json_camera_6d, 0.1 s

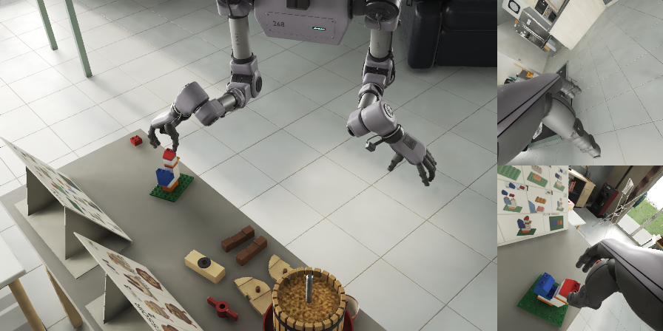R -265 -63 1717, -1 81 59, -90 -26 35, 51, tips 15 14 124, 23 79 126, 5 79 125, -11 40 66, -27 37 59. L 484 26 1628, 18 64 74, -83 -31 47, 96, tips 15 12 123, 26 -105 124, 5 -106 125, -16 -106 122, -40 -102 103. Base. Camera 1212, -5 -76 -65
{"right": {"position": [-0.265, -0.063, 1.717], "rotation": [-0.436, 0.530, -0.727, -0.900, -0.263, 0.348], "gripper": 0.051, "thumb": [0.015, 0.014, 0.124], "index": [0.023, 0.079, 0.126], "middle": [0.005, 0.079, 0.125], "ring": [-0.011, 0.040, 0.066], "little": [-0.027, 0.037, 0.059]}, "left": {"position": [0.484, 0.026, 1.628], "rotation": [-0.530, 0.700, -0.479, -0.829, -0.307, 0.467], "gripper": 0.096, "thumb": [0.015, 0.012, 0.123], "index": [0.026, -0.105, 0.124], "middle": [0.005, -0.106, 0.125], "ring": [-0.016, -0.106, 0.122], "little": [-0.040, -0.102, 0.103]}, "base": [0.000, 0.000, 0.000]}

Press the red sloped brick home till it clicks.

{"right": {"position": [-0.280, -0.070, 1.724], "rotation": [-0.423, 0.489, -0.763, -0.905, -0.264, 0.333], "gripper": 0.051, "thumb": [0.015, 0.014, 0.124], "index": [0.023, 0.079, 0.126], "middle": [0.005, 0.079, 0.125], "ring": [-0.012, 0.041, 0.065], "little": [-0.027, 0.038, 0.059]}, "left": {"position": [0.483, 0.026, 1.629], "rotation": [-0.530, 0.700, -0.479, -0.829, -0.307, 0.467], "gripper": 0.096, "thumb": [0.015, 0.012, 0.123], "index": [0.026, -0.105, 0.124], "middle": [0.005, -0.106, 0.125], "ring": [-0.016, -0.106, 0.122], "little": [-0.040, -0.102, 0.103]}, "base": [0.000, 0.000, 0.000]}
